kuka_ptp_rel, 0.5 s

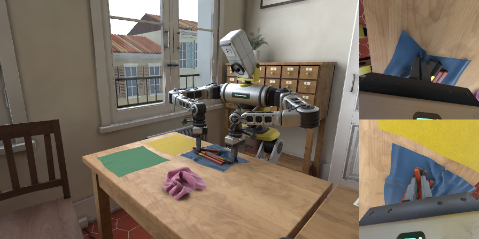R joints 87 23 -94 99 86 -85 -47, 422 -48 778, 1 1 -100, -84 -54 -1, 12. L joints 82 43 -94 117 81 -83 -15, 372 138 755, 0 -2 -100, 100 1 0, 2. Torso joints 276. Base. Camera 1269 690 1210, -67 -70 -24, -72 69 -1

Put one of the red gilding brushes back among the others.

R: PTP_REL {A1 1.13, A2 -2.29, A3 -1.25, A4 -3.58, A5 1.25, A6 0.73, A7 -8.47}
R: GRIP(5.7)
L: PTP_REL {A1 0.04, A2 0.02, A3 0.04, A4 0.00, A5 0.07, A6 -0.04, A7 -0.03}
L: GRIP(0.0)
